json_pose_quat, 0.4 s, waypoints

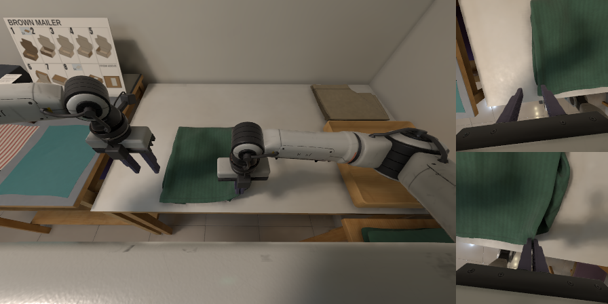R 344 -37 835, 0 0 -100, 3 -100 0, 4. L 384 250 906, 0 0 -100, 0 -100 0, 49. Base. Head 0 56. Camera 141 0 1358, 56 0 -83, 0 -100 0
{"right": {"position": [0.344, -0.037, 0.835], "rotation": [0.001, -1.000, -0.013, 0.001], "gripper": 0.004}, "left": {"position": [0.384, 0.250, 0.906], "rotation": [0.002, -1.000, -0.002, 0.002], "gripper": 0.049}, "base": [0.000, 0.000, 0.000], "head": [0.002, 0.979]}

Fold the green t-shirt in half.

{"right": {"position": [0.357, -0.041, 0.869], "rotation": [-0.002, -1.000, -0.031, 0.004], "gripper": 0.000}, "head": [0.003, 0.977]}
